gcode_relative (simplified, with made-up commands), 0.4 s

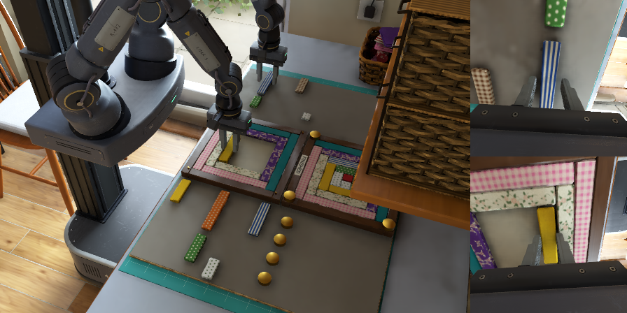R 401 -42 787, 0 0 -100, -100 0 0, 24. L 391 310 774, 0 0 -100, -100 0 0, 40. Camera 785 -948 1716, -27 66 -70, 93 37 -1

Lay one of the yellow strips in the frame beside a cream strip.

T1 G91 G1 X-4.0 Y-3.6 Z-1.6 A0.0 B0.0 C0.0 S0.5
T2 G91 G1 X0.4 Y0.1 Z-1.2
